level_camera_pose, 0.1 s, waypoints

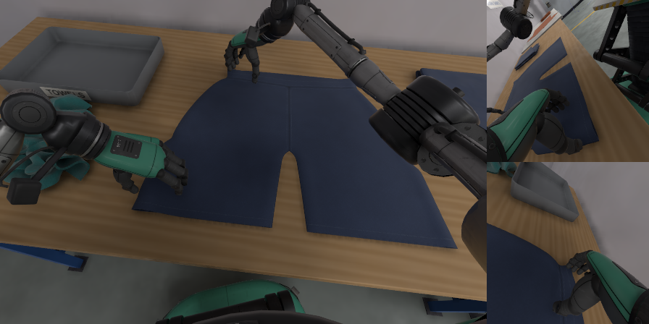R 12 412 569, 0 100 0, -78 0 62, 71, tips 15 3 125, 21 89 125, 4 89 126, -12 90 122, -27 88 109. L -157 413 201, -1 100 0, -100 -1 -4, 70, tips 15 -4 124, 21 -90 125, 4 -89 125, -13 -90 122, -28 -92 108. Base. Head -12 48. Camera 445, 3 84 54, 100 -3 0
R503603392500600500422500562071t500500500i500500500m500500500r500500500l500500500 L461603300499600500400499496070t500500500i500500500m500500500r500500500l500500500 B500500500 E500500

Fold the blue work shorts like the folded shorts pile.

R503605392500600500422500562071i500500501l499504499 L461605300500600500400500495071 B500500501 E503505
